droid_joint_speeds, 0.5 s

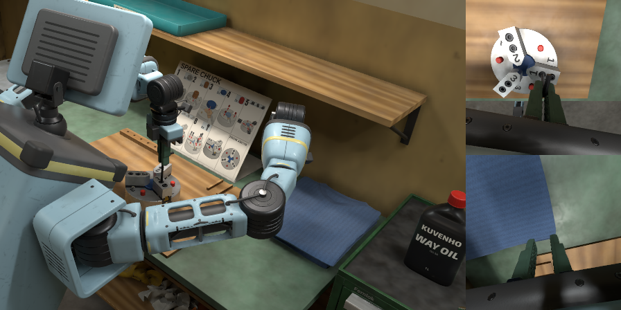R joints 131 42 -83 73 -87 106 -58, 600 -322 162, 0 -1 -100, -100 0 0, 22. L joints 146 5 -91 92 113 -90 75, 429 -54 183, 3 0 -100, -19 -98 0, 6. Torso joints 355. Base. Camera -377 -901 893, 69 52 -50, 65 -75 11

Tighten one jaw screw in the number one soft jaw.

[0.00, 0.00, 0.00, 0.00, 0.00, 0.00, 0.00, 0.80, -0.22, 0.01, 0.24, 0.01, -0.16, -0.16, -2.11, 1.00, 0.001, 0.000, 0.000, 0.000]
